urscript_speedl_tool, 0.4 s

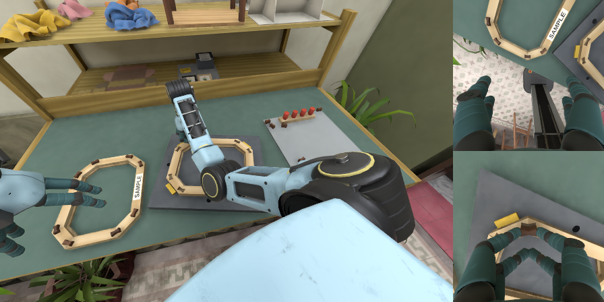R -145 497 454, 1 100 0, 93 -1 37, 19, tips 19 -17 130, 19 18 130, -19 6 127, -19 -5 127. L -320 321 91, 0 100 0, 78 0 62, 112, tips 19 66 131, 19 -66 131, -19 -66 131, -19 66 131. Base. Head -39 52. Camera 1427, 0 79 62, 100 0 0

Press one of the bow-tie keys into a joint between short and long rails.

speedl(in_tool([-0.001, -0.001, 0.020, 0.00, 0.00, 0.00]), a=5) # right
rq_move(245) # right
set_thumb([0.000, 0.000, 0.000]) # right
set_index([0.000, 0.000, 0.000]) # right
set_middle([0.000, 0.000, 0.000]) # right
set_ring([0.000, 0.000, 0.000]) # right
speedl(in_tool([0.000, 0.000, 0.000, 0.00, 0.00, 0.00]), a=5) # left
rq_move(0) # left
set_thumb([0.000, 0.000, 0.000]) # left
set_index([0.000, 0.000, 0.000]) # left
set_middle([0.000, 0.000, 0.000]) # left
set_ring([0.000, 0.000, 0.000]) # left
set_base([0.000, 0.000, 0.000])
set_head([0.00, 0.00])
